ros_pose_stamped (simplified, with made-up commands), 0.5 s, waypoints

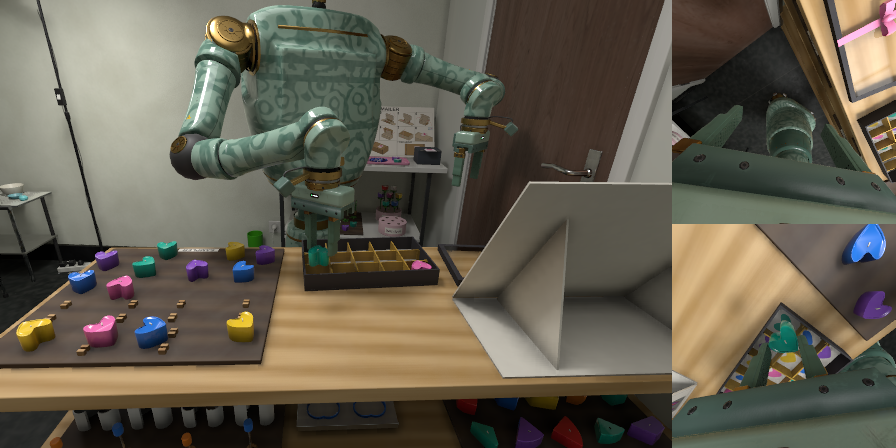R 440 -182 80, 0 0 -100, -88 -48 0, 38. L 353 286 149, 0 -1 -100, 35 -94 1, 110. Base. Camera 985 -452 366, -82 45 -37, 47 88 2
right_pose: {position: {x: 0.4398, y: -0.1818, z: 0.0797}, orientation: {x: -0.860, y: 0.511, z: -0.001, w: 0.001}}
right_gripper: {position: 0.0378}
left_pose: {position: {x: 0.3532, y: 0.2858, z: 0.1485}, orientation: {x: 0.984, y: 0.179, z: -0.002, w: 0.003}}
left_gripper: {position: 0.1100}
base: {forward: 0.0000, left: 0.0000, turn_left: 0.000}

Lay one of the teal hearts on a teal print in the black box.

right_pose: {position: {x: 0.4407, y: -0.1832, z: 0.0482}, orientation: {x: -0.858, y: 0.513, z: 0.003, w: 0.004}}
right_gripper: {position: 0.0356}
left_pose: {position: {x: 0.3530, y: 0.2855, z: 0.1488}, orientation: {x: 0.984, y: 0.178, z: 0.001, w: 0.001}}
base: {forward: 0.0002, left: 0.0000, turn_left: 0.000}
